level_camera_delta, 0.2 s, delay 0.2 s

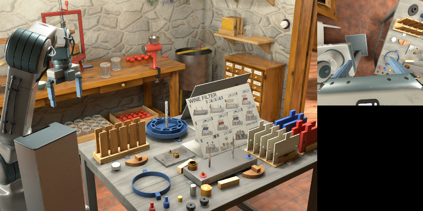R -349 463 1259, 0 100 0, 61 0 79, 110. Base. Camera 882, -1 37 93, 100 2 0

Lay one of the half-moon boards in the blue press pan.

R500500500 B367492569
